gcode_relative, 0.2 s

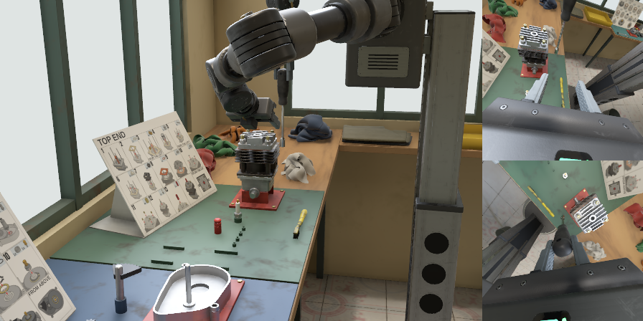R 324 -12 1217, -1 -2 -100, 92 -39 0, 32. L 333 180 1118, -17 -83 -53, -99 16 7, 55. Base. Camera 5 1567 1435, 26 -92 -28, -96 -27 -1

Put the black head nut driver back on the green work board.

T1 G91 G1 X-13.1 Y2.7 Z-19.4 A-0.2 B0.4 C5.6 S0.4
T2 G91 G1 X-9.2 Y-46.5 Z10.6 A-9.8 B0.6 C-1.0 S54.7
